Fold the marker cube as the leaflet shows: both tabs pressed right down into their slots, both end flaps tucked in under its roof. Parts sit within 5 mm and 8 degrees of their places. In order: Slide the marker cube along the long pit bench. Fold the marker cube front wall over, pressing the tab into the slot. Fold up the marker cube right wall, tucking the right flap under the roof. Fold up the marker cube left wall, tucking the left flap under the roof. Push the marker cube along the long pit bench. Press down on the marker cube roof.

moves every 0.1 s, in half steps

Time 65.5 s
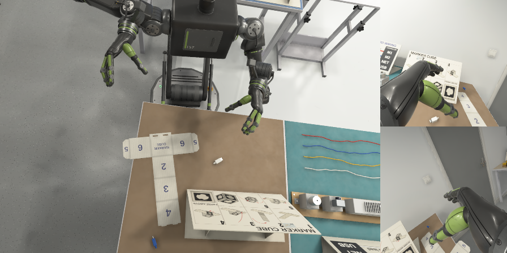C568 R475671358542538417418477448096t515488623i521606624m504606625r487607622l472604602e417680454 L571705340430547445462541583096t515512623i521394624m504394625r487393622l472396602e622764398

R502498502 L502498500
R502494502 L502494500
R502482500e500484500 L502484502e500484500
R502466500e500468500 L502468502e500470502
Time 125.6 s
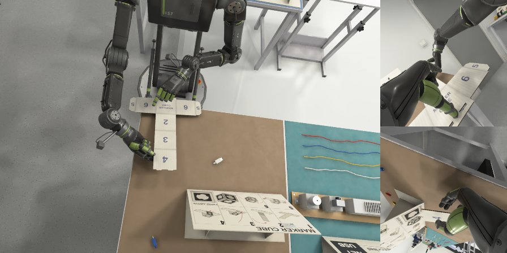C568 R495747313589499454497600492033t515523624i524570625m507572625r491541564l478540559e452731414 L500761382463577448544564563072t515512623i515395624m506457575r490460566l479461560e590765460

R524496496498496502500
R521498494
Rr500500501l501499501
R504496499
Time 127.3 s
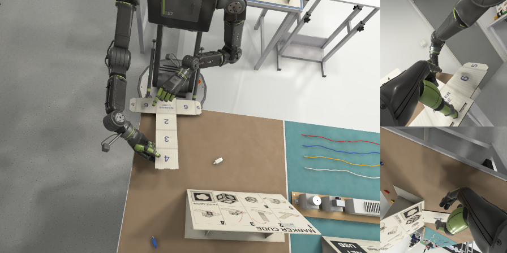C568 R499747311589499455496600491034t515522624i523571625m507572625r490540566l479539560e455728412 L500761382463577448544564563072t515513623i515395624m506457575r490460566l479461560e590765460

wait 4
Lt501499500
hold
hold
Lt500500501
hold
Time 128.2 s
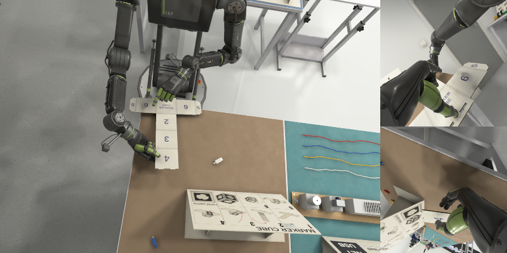C568 R499747311589499455496600491034t515522624i523571625m507572625r490540566l479539560e455728412 L500761382463577448544564563071t516512623i515395624m506457575r490460566l479461560e590765460

hold
hold
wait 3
Lt499501499
hold
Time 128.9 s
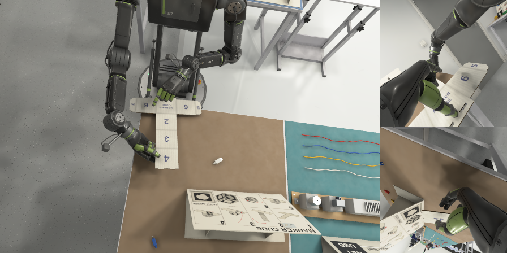C568 R499747311589499455496600491034t515522624i523571625m507572625r490540566l479539560e455728412 L500761382463577448544564563071t515512623i515395624m506457575r490460566l479461560e590765460

hold
hold
Lt500499500
hold
Lt500497500
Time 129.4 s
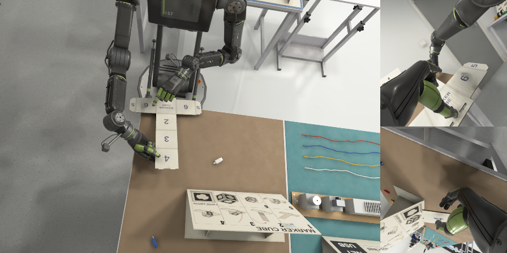C568 R499747311589499455496600491034t515522624i523571625m507572625r490540566l479539560e455728412 L500761382463577448544564563071t515512622i515395624m506457575r490460566l479461560e589765460

Lt500497501
Lt500496501
hold
Lt500498500
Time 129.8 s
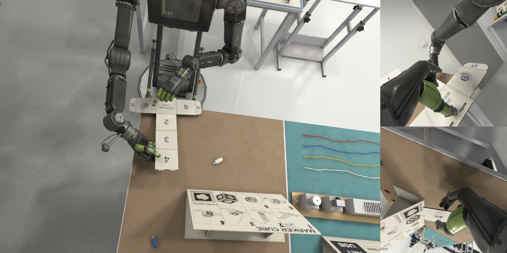C568 R499747311589499455496600491034t515522624i523571625m507572625r490540566l479539560e455728412 L500761382463577448544564563068t515508623i515395624m506457575r490460566l479461560e590765460

hold
hold
hold
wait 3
Rt500504500i500495500m500495500
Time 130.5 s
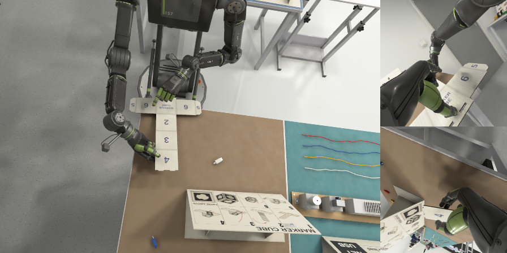C568 R499747311589499455496600491034t515522624i523571625m507572625r490540566l479539560e455728412 L500761382463577448544564563068t515508623i515395624m506457575r490460566l479461560e590765460

hold
Ri500495500m500495500
Rt500503500i500495500m500495500
Rt500503500i500495500m500495500
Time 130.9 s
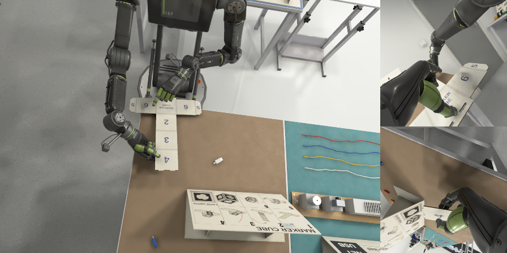C568 R499747311589499455496600491023t515526624i524564625m507565625r490540566l479539560e455728412 L500761382463577448544564563068t515508623i515395624m506457575r490460566l479461560e590765460

Ri500495500m500495500
Rt500503500i500495500m500495500
Rt500503500i500495500m500495500 Lt501500500
Rt500503500i500495500m500495500 Lt500503500
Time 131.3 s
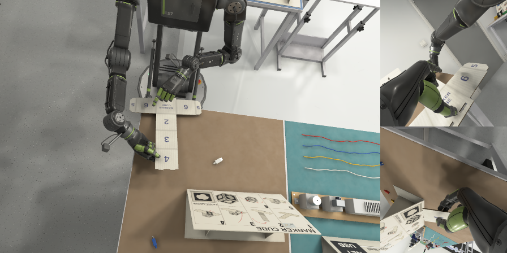C568 R499747311589499455496600491014t515530624i524558626m507559625r490540566l479539560e455728412 L500761381463577448544564563068t516508623i515395624m506457575r490460566l479461560e590765460

Rt500504500i500494500m500495500 Lt500504500
Rt500504500i500494500m500495500
Ri500494500m500495500
Rt499504501m500495500
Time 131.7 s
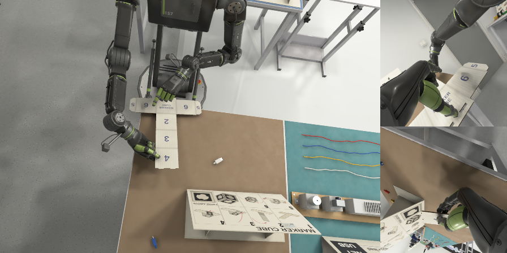C568 R499747311589499455496600491004t516534624i524552626m507553626r490540566l479539560e455728412 L500761382463577448544564563071t516511623i515395624m506457575r490460566l479461560e590765460

Rt499504500 Lt499502499
Rt500501500i500498499m500499499
Rt501505498i499496499m499496498r500500499l500500499
Rt501510496i499494497m499494496r500500497l500500498
Rt502514495i498493497m499492496l501500497 Lt500499500
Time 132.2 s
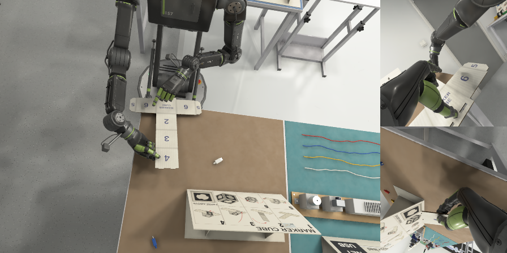C568 R499747311589499455496600491000t515535624i524548625m506552625r490540565l479539559e455728412 L500761382463577448544564563072t515512622i515395624m506457575r490460566l479461560e589765460

Rr500500497
Rr500500497l501501497 Lt500497501
Lt500498501
Rr500500497l500500498 Lt500500501
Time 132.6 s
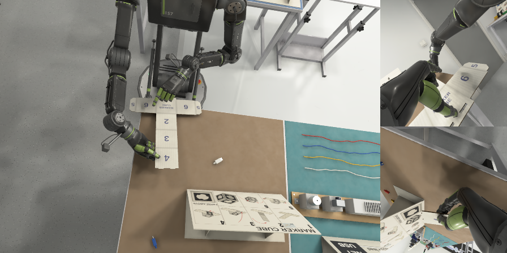C568 R499747311589499455496600491000t515536624i524548625m507551625r490540561l479540556e455728412 L500761382463577448544564563070t515511623i515395624m506457575r490460566l479461560e590765460

Rr500500497l500500498 Lt500501500
Lt500502500
Rt502513496r500501497l500501498
hold
hold
Rr500501499l500501498
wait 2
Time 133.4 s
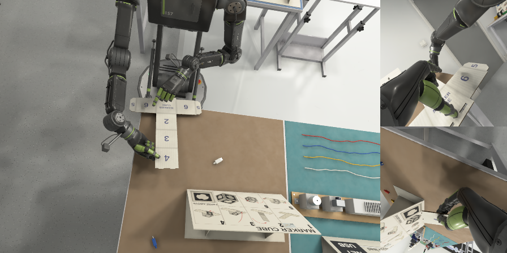C568 R499747311589499455496600491000t515536624i524548625m507551625r490541557l478541551e455728412 L500761382463577448544564563072t515512623i515395624m506457575r490460566l479461560e590765460

Rr499501499
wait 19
L500494502t500492502i500508502
L502490500t500484502i500517502
L508488497t500485501i500516501
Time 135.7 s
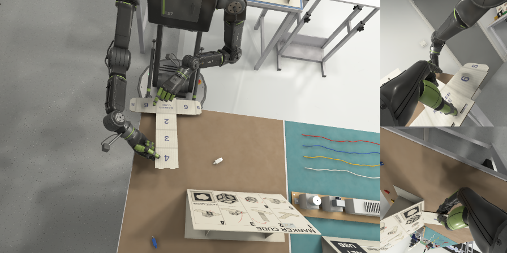C568 R499747311589499455496600491000t515536624i524548625m507551625r490542556l478541551e455728412 L500760381463577448544564563061t515505625i515402626m506457575r490460566l479461560e590765459

R498498502 L515486491t500489500i500512500
R494498503500502500500 L526488485500502500500t500492499i500510499
R489498504500504498500 L535492478t500489500i500512500
R486498502500504498500 L538494475500502500500t500488500i500512500
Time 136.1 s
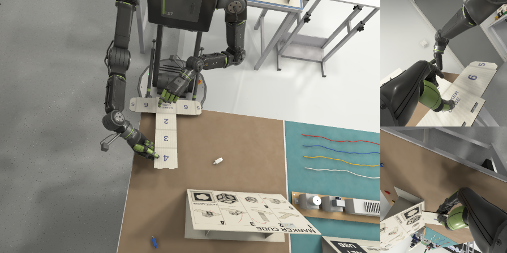C568 R498747311589499454497600491000t515536624i524548625m507551625r490542556l478541551e454729413 L505758378463577448545564562039t515491624i515419625m506457575r490460566l479461560e595763456

R484500503500504498500 L537494477t500489500i500505500
R484500503502504498500 L539494477t500497500
R485500505502504498500 L539492477500502500500t501494499i501509499m500500499r500500499l500500499
R487498504500506498500 L538492475t500498500i500502500r499500500e547474476
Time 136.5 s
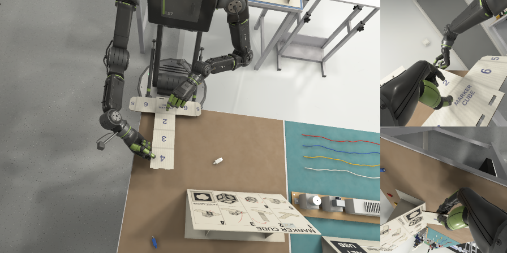C568 R495747311587498451498600492000t515536624i524548625m507551625r490542556l478541551e453731414 L513757372462577448546564562026t515482624i515425625m506457575r490460566l479461560e604759451

R487500504500506498500 L536494475500502500500t501491499i501509499m500500499r500500499
R484498503500504498500 L537494477t501479495i502518495m500500497r500500497l501500497
R484500503502504498500 L537494477500502500500t499501500i499498500m500500501r500500501l501500500
R486498502502504498500 L531494480m500500501r500500501
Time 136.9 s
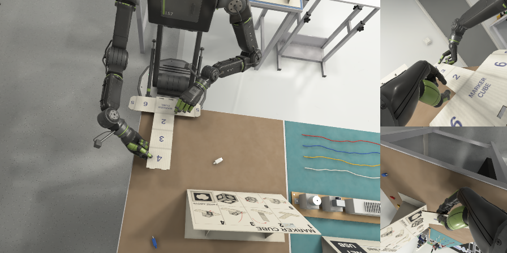C568 R492748312585497448499600492000t515536624i524548625m507551625r490542556l478541551e451733416 L521756367462577449546564561004t516467622i517440622m506457572r490460564l479461558e612753447

R490498504498504500500 L524498486i498487503l500500502
R494498503490502500500 L513508492t500505501
R499500504484500501500 L502520500
R499500504480500501500 L498526502
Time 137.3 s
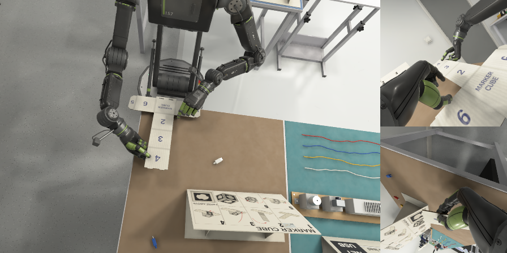C568 R490748312584494447499599486000t515536624i524548625m507551625r490542556l478541551e451736418 L524758364461577449547564561023t515480624i515427625m506457574r490460566l479461559e615751447

R499500504478500502500t503514495m499494497r500501500l500501500 L498526502
R501500504478500502500 L500526500
R501498506478500502500 L500526500t500502500
R499488508480500501500e491516516 L500518502
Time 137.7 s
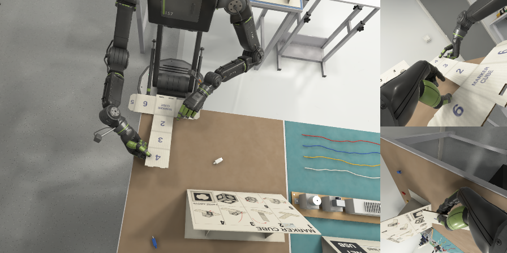C568 R490748313585487448497596471000t515536624i524548625m506551625r490543556l478542551e451740422 L524764364461577449546564561020t515477624i515427625m506457574r490460566l479461559e614753450

R500476512480500501500e481514518 Lt500504501
R499460520472500501500e468520528 L498506500500500500500t500507501
R501446530462500503500e462524537 Lt500508501
R503440540456500504500e471530542 Lt500509501
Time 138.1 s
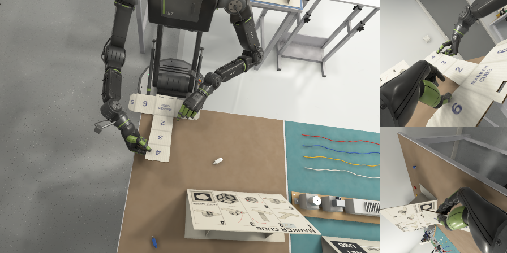C568 R491740317585478452495587451000t516536624i524549625m506551625r490543556l478542551e445744428 L524764364461577449546564561018t515475624i515427625m506457574r490460566l479461559e614753450

R504438546452498502500e486532545 Lt501510501
R504444548452498502500e494534546
R505448550452498502500 Lt501511502
R505454552450500503500 Lt501511502
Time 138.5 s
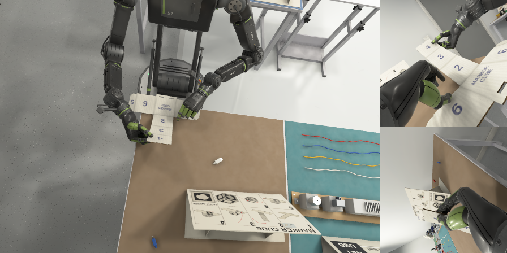C568 R492727327586465462493565424000t516536624i524549625m506551625r490543556l478542551e443751437 L524764364461577449546564561019t515476623i515427625m506457574r490460566l479461559e614753450

R505458554450500505500 Lt501512502
R506464556452498504500 Lt501512501
R506468556452498502500t501513496i497492497e510522537 Lt501513501
R506472556450498503500e510520535 Lt501514501
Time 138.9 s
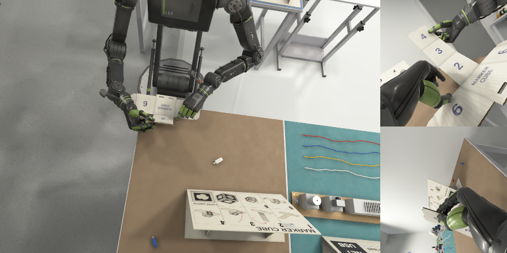C568 R493718339587457476491533406000t516536624i524549625m506550625r490543556l478542551e444757445 L524764364461576449546565561020t515477624i515427625m506457574r490460566l479461559e614753450

R506478558450498505500e516518532
R506482558450500505500e525518528 Lt501514501
R506486556450500503500e531518525 Lt501515501
R505490554450498503500e530514519
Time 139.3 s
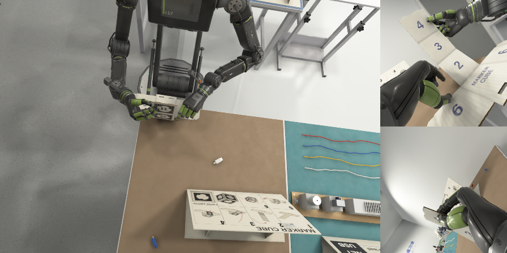C568 R494714352589455492490497401000t516536624i523550625m506550625r490543556l478542551e448760452 L524763364461576449546565561020t515477624i515427625m506457574r490460566l479461559e614753450

R503492554450498503500t500513495m500496498e525510514 Lt501516501
R503496554450500503500e530508511
R503498554450500503500 Lt501516501
R505502552450498503500 Lt501517501
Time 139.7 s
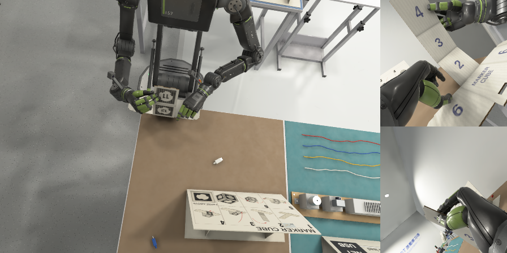C568 R495713364590458508491462408000t516536624i523550626m507550625r490543556l478542551e454762454 L524763364461576449546565561021t515478624i515427625m506457574r490460566l479461559e614753450

R505504550450498505500
R504506548450500505500 Lt501518501
R502510548450500505500t499514495i498490496m499498499
R502512546450498503500 Lt500518501
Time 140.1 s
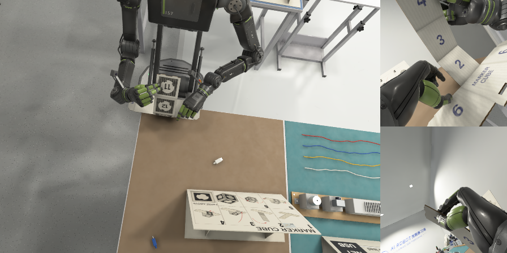C568 R496715375592467522493431428000t516536624i523550626m507549624r490543556l478542551e460762453 L524763364461576448546565561021t515478624i515427625m506457574r490460566l479461559e614753450

R504514544450498503500
R503516540452498504500 Lt500518501
R503518538452500504500i497491497m500499500 Lt500519500
R502520534450500505500e486490476
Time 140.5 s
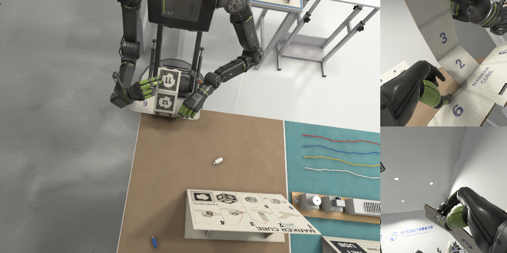C568 R497719384593480532495410457000t517536624i524550626m506548624r490543556l478542551e461761450 L524763364461576448546565560022t515478624i515427625m506457574r490460566l479461559e614753450

R502522532450498505500e467488475
R501522530450498505500t497514495m500496498e457486475
R501524528450500505500e455484477 Lt500519501
R501524526450500505500e455482475 Lt500519501
